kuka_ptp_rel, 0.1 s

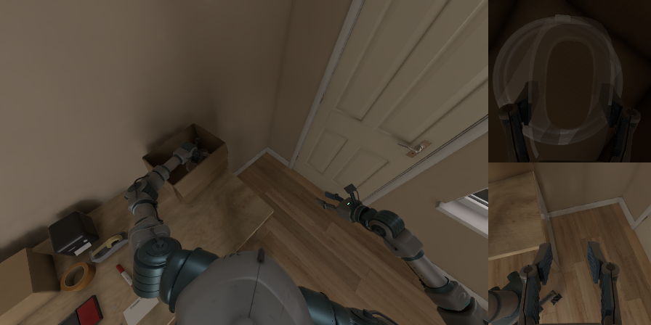R joints 19 73 -20 134 -100 49 -2, 426 -214 1179, 51 60 -62, 76 -65 0, 44. L joints 48 54 -54 69 -119 60 21, 592 490 960, 37 6 -93, 17 -99 0, 73. Torso joints 529. Base. Head 17 54. Camera 55 22 1824, 56 18 -81, 30 -95 0

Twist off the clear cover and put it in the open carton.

R: PTP_REL {A1 -0.14, A2 0.15, A3 0.08, A4 0.09, A5 0.03, A6 -0.14, A7 0.02}
L: PTP_REL {A1 -0.05, A2 0.10, A3 0.01, A4 0.19, A5 -0.02, A6 0.01, A7 0.11}
L: GRIP(94.8)
